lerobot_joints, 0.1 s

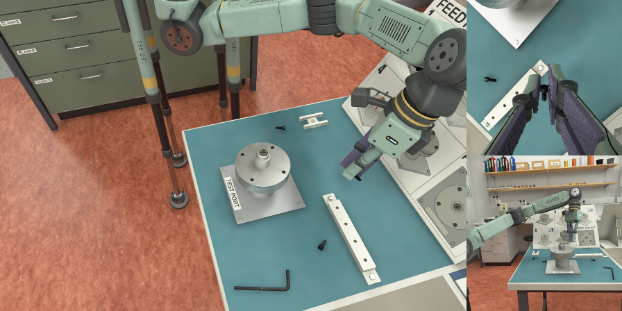R joints -66 106 80 65 60 110 125, 721 247 95, -9 -31 -95, -74 66 -14, 9. Torso joints 580. Base. Camera 1042 -27 591, -62 11 -78, 19 98 -2
{"j1.pos": -66.0, "j2.pos": 105.8, "j3.pos": 79.5, "j4.pos": 65.2, "j5.pos": 60.3, "j6.pos": 109.6, "j7.pos": 124.9, "grip.pos": 7, "t1.pos": 580.2, "forward.pos": 0.0, "left.pos": 0.0, "turn_left.pos": 0.0}

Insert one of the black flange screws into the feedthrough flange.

{"j1.pos": -63.3, "j2.pos": 105.6, "j3.pos": 81.1, "j4.pos": 60.1, "j5.pos": 45.8, "j6.pos": 112.5, "j7.pos": 116.0, "grip.pos": 0, "t1.pos": 579.6, "forward.pos": 0.0, "left.pos": 0.1, "turn_left.pos": 0.0}
